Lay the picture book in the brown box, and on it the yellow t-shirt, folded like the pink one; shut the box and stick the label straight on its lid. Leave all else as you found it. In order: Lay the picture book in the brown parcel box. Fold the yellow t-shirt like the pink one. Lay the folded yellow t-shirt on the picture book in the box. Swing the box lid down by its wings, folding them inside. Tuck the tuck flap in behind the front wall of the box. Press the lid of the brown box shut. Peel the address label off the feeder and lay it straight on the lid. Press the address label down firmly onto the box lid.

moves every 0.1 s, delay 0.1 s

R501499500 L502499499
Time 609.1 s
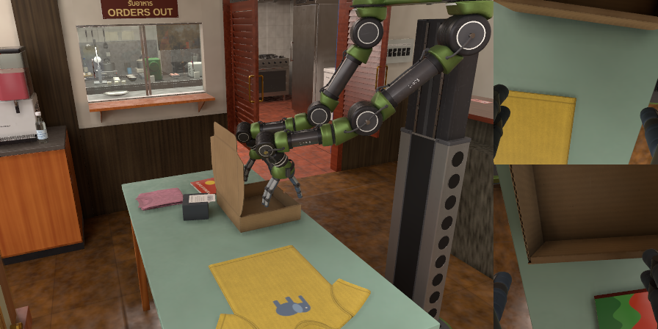C520 R516676696500600500409500459126t500425646i512574647m488574647e583597677 L536658592500600500591500541126t500575645i512426647m488426647e603578577

R501496500 L502496499e497494500
R501489499e498489500 L502489499e497488500
R502481499e498482500 L502481500e497480500
R502477499e498477500 L502477500e497475500
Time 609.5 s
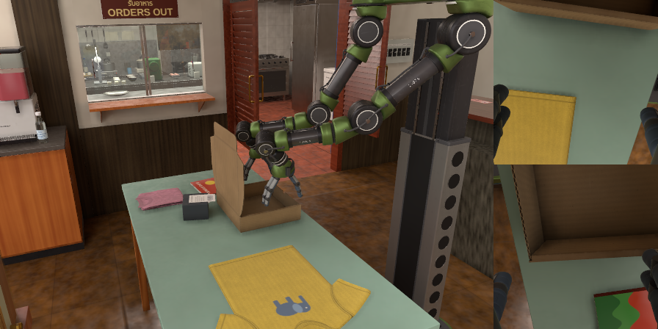C520 R516672696500600500409500459126t500425646i512574647m488574647e583594677 L536654592500600500591500541126t500575645i512426647m488426647e603576577

R502480500e498478500 L502480500e497476500
R502487500e497486500 L502487499e497484500
hold
hold
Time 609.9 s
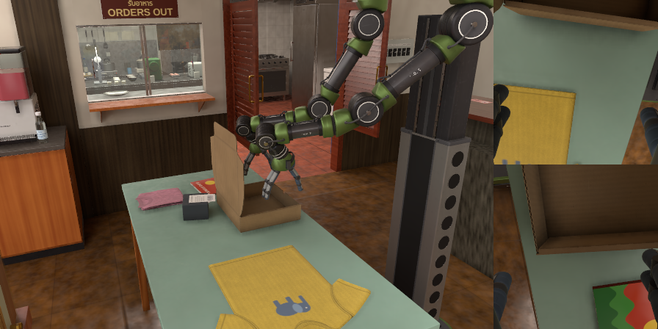C520 R516668696500600500409500459126t500425646i512574647m488574647e583589677 L536650592500600500591500541126t500575645i512426647m488426647e603571577

hold
R503499494499499501500 L504501501500500502500t500496500i500504500m500504500
R505499487498499502500 L509503503499499505500t500488500i500512500m500512500
R508500479496498503500 L514506504499498508500t500488500i500512500m500512500
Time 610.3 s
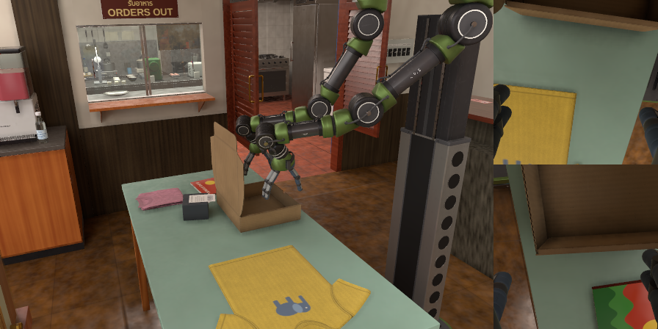C520 R516668695499600499409499458126t500425646i512574647m488574647e584590677 L536651592498600500591502541121t500570646i512431647m488431647e606573577

R510500474495497504500 L519507505498498510500t500489500i500511500m500511500
R511500469494496505500 L521509506498498511500t500489500i500511500m500511500
R512501465494496505500 L522510507498498513500t500489500i500511500m500511500
R512500464493496505500 L522511507498497514500t500489500i500511500m500511500
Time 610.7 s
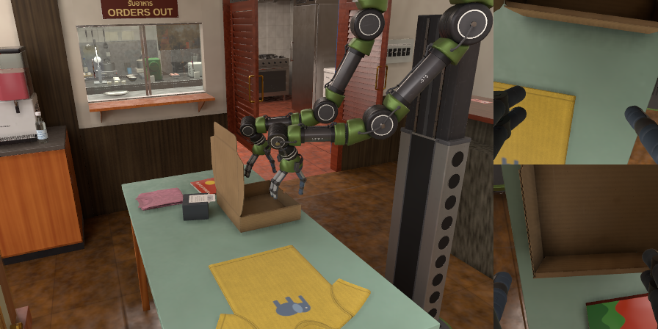C520 R519668685495600493411492455126t500425646i512574647m488574647e591593674 L542654594486599497589514543092t500555646i512446647m488446647e620585577

R512500463493496505500 L523512508498497514500t500489500i500511500m500511500
R513498463492496505500 L523512508497497514500t500489500i500511500m500511500
R513499462493496505500 L523512508497498514500t500489500i500511500m500511500
R513499462493496505500 L524511508497498514500t500489500i500512500m500512500
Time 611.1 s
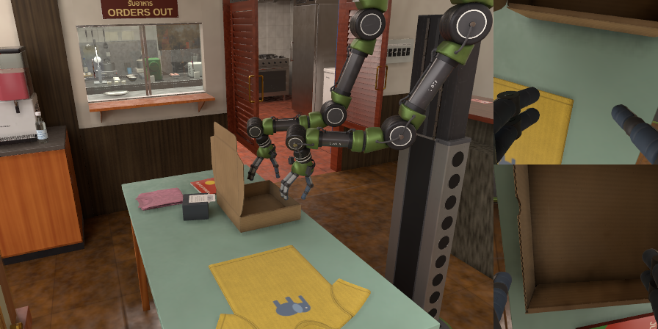C520 R523668672489598484414483452126t500425646i512574647m488574647e599596672 L549658597470595493584530546066t500542646i512459647m488459647e637593577

R513499462493496505500 L523511507498498513500t500488500i500512500m500512500
R512499465493496504500 L522510507498497513500t500496499i500503499m500503499
R511500469493497504500 L519510506498497512500t500487497i500510498m500510498
R509500474494497504500 L516508505499498510500t500497500i500502500m500502500
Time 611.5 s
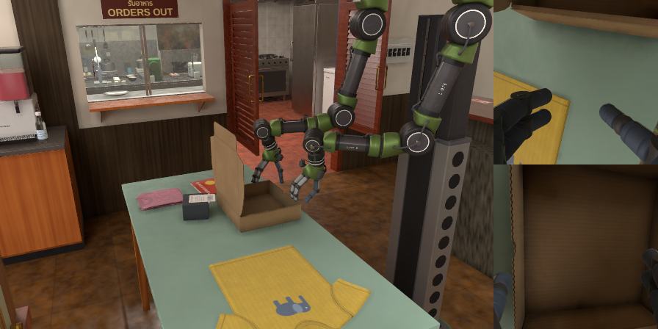C520 R527668660485596476417475450126t500425646i512574647m488574647e606598670 L556662600456589489577544547045t500531645i512469646m488469646e651598576

R507500479495498503500 L513506504499499508500t500489498i500509499m500509499
R505499487 L508503503t500502501i500500501m500500501
hold
L502500500
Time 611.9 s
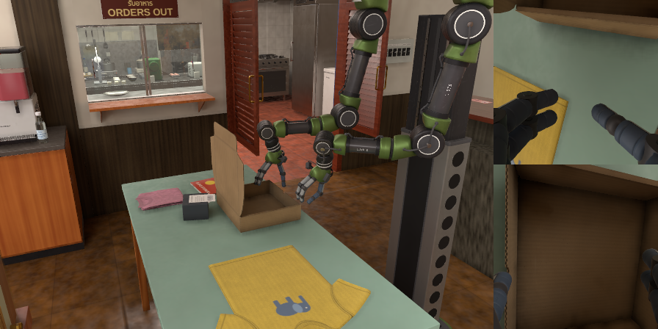C520 R528668654483594471419470450126t500425646i512574647m488574647e609598670 L559663601450586488573550547037t500527645i512473646m488473646e657599575

Li500499500m500499500
hold
hold
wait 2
R502499499 L503500500
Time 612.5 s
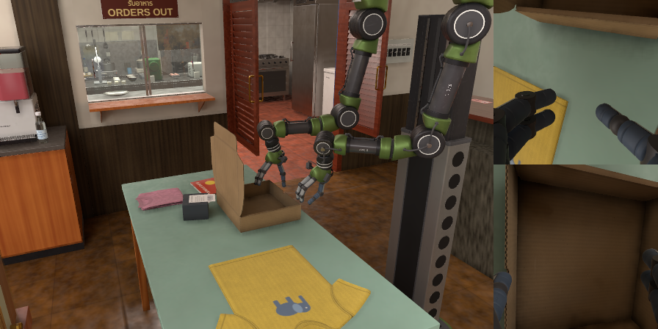C520 R528668654483594471419470450126t500425646i512574647m488574647e609598670 L559663601450586488573550547040t500529645i512472647m488472647e657599575

hold
hold
hold
hold
B501496500
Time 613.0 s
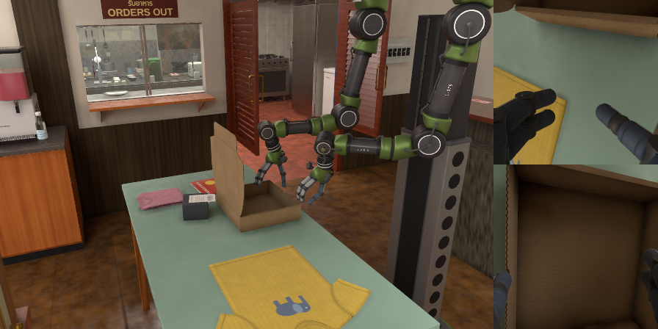C520 R529668654483594471419470450126t500425646i512574647m488574647e609598670 L560664601450586488573550547040t500529645i512472647m488472647e657599575

B503490500
R501499501 B505482500
B506475500
B508467500
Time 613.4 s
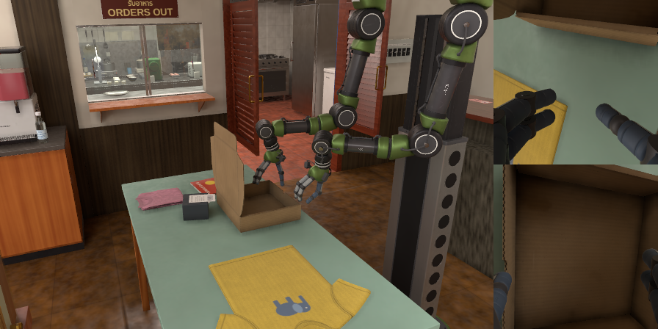C520 R524668660483594472419471449126t500425646i512574647m488574647e604598675 L554664607450586488573549547040t500529645i512472647m488472647e653599580

B510461500
B511455500
B512450501
B514445501
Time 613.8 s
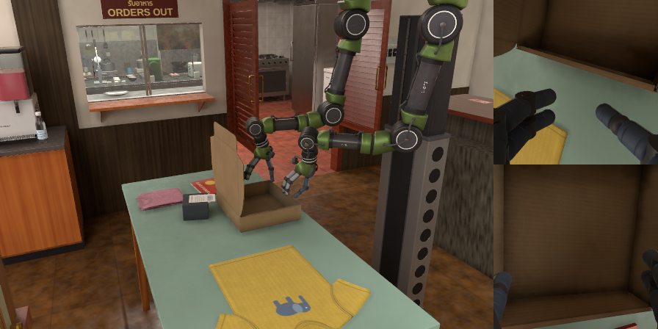C520 R513668674483594471419471449126t500425646i512574647m488574647e593599690 L543664621450586488573550547040t500529645i512472647m488472647e641599595

B515442500
B516439500
B516437500
B516435501
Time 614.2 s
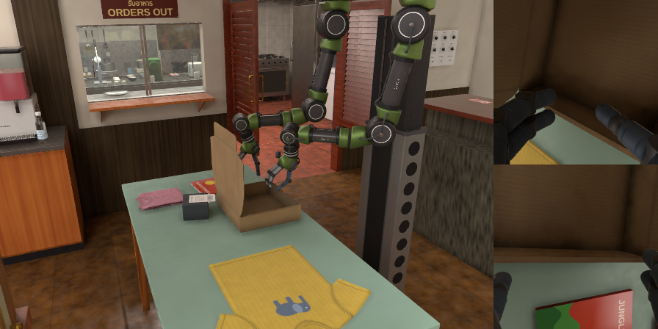C520 R496668695484594471419471449126t500425646i512574647m488574647e576598711 L527664642450586488573550547040t500529645i512472647m488472647e624599616

B516435501
B516436500
B516437500
B515439500
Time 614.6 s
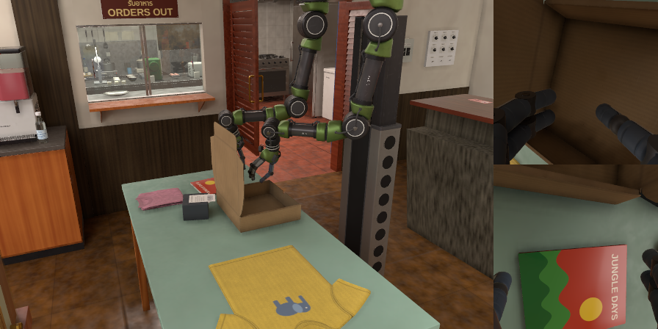C520 R476668720484594471419470449126t500425646i512574647m488574647e559599733 L507664667450586487573550547040t500529645i512472647m488472647e607599638

B515442501
B514446500
B513451500
B511457500
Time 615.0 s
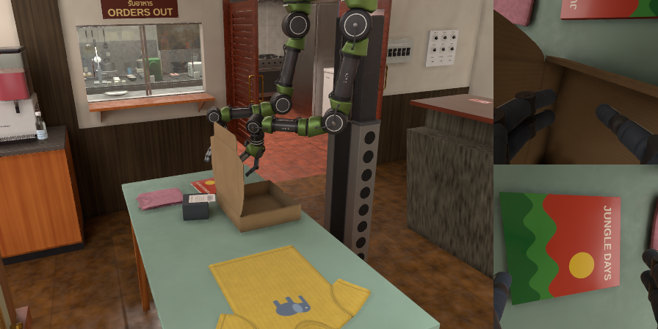C520 R461668738484594471419471449126t500425646i512574647m488574647e543599751 L492664685450586487573549547040t500529645i512472647m488472647e592599657

B509463501
B508469500
B506476500
B504483500
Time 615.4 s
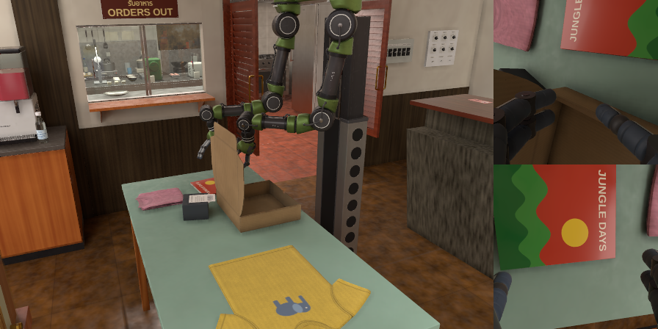C520 R454668748484594471419471449126t500425646i512574647m488574647e535599762 L485664694450586487573550547040t500529645i512472647m488472647e584599668

B502490500
hold
hold
hold
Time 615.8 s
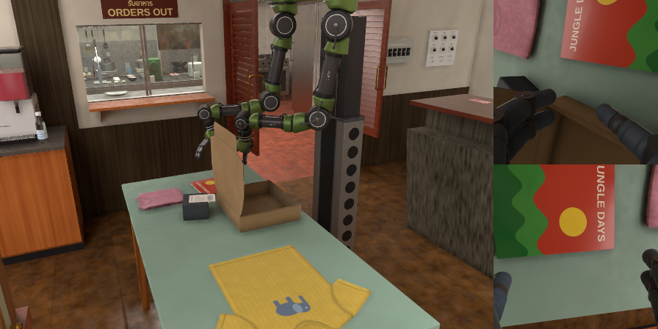C520 R453668749484594471419470449126t500425646i512574647m488574647e533599765 L484664695450586487573550547040t500529645i512472647m488472647e582599670

hold
hold
hold
Rt500488494i500505498m500498499
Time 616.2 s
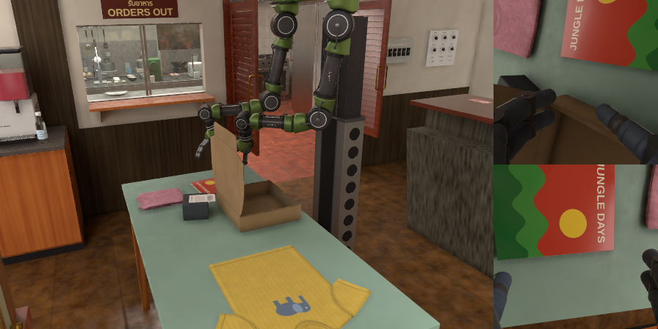C520 R453668749484594471419470449126t500425645i512574647m488574647e533599764 L484664696450586487573550547040t500529645i512472647m488472647e582599670

Rt500478487m500491502
Rm500490502
Rm500489502
Rm500491501
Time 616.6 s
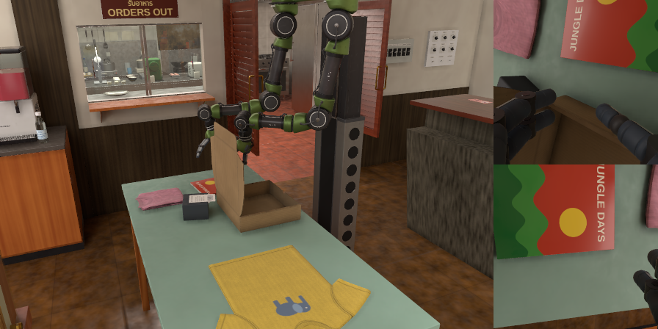C520 R453668749484594471419470449126t500404634i512578645m488564648e533599765 L484664696450586487573550547040t500529645i512472647m488472647e582599670

Rm500492500
Rm500492500
Rm500493500
Rm500493499
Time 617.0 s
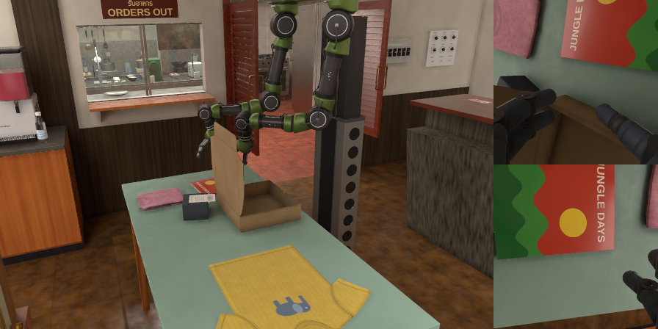C520 R453668749484594471419470449126t500403633i512578645m488553649e533599765 L484664696450586487573550547040t500529645i512472647m488472647e582599670

Rm500494499
Rm500494499
Rm500495499
hold
Rm500498499
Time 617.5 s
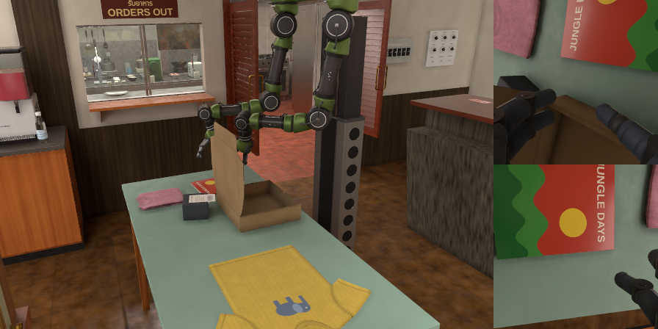C520 R453668749484594471419470449126t500403633i512578645m488545647e533599765 L484664696450586487573550547040t500529645i512472647m488472647e582599670

R501501499 L501502499
R501508499e499509500 L501508499e500509500
R501516499e499517500 L501516500e500517500
R502521500e500523500 L501521500e500523500
R501518500e500520500 L501518500e500520500
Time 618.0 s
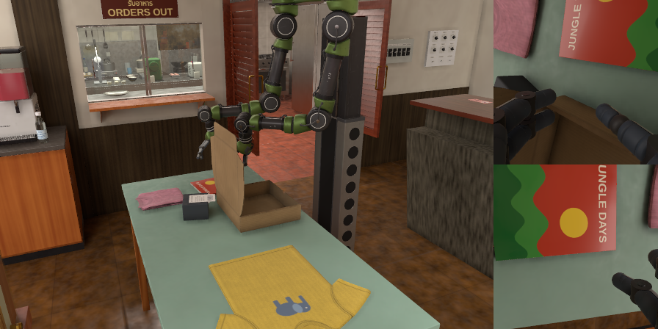C520 R453672749484594471419471449126t500403633i512578645m488544647e533603764 L484667696450586487573550547040t500529645i512472647m488472647e582603670

hold
hold
hold
hold
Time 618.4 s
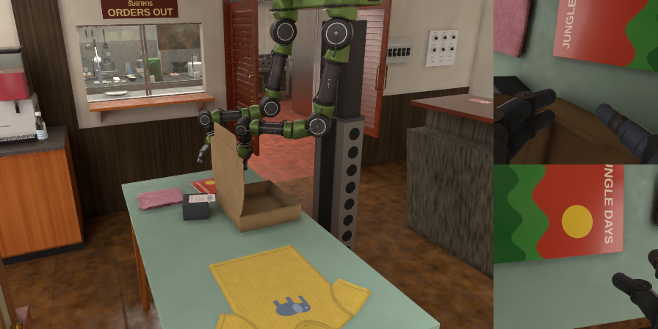C520 R453675749484594471419470449126t500403633i512578645m488544647e533606765 L484671696450586487573550547040t500529645i512472647m488472647e582606670

R499502500500500499500 L497503501500500499500t500509500i500491500m500491500
R497505499500500497500 L492506502501500498500t500516500i500484500m500484500
R493510499501499495500 L486510504502500497500i500485500m500485500
R491513499501499493500 L482513505502501496500t500509500
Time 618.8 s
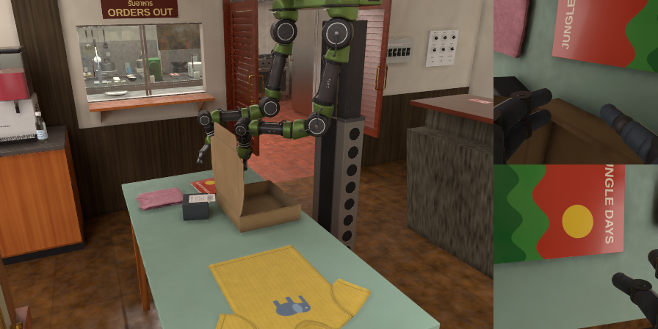C520 R452677749485595471419472449126t500403633i512578645m488544646e530605764 L482672696451586488573548548060t500540646i512462647m488462647e578606671

R488517499501499491500 L478517507503501494500
R488520499501499490500 L477520507503501493500
R489524499501499490500 L482523506503501493500
R492526499501499492500 L489526504503501495500
